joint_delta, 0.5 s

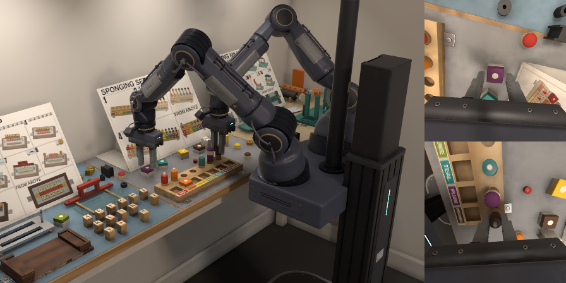R joints -36 54 17 96 -35 52 -16, 350 122 64, 0 0 -100, 100 1 0, 21. L joints 21 35 7 95 -31 49 -77, 477 338 42, 0 0 -100, 99 14 -1, 40. Torso joints 485. Base. Camera -778 1435 840, 61 -69 -40, -75 -66 1

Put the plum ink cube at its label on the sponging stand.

R502511494506493479504479 L502518493503491477506460 B500500500
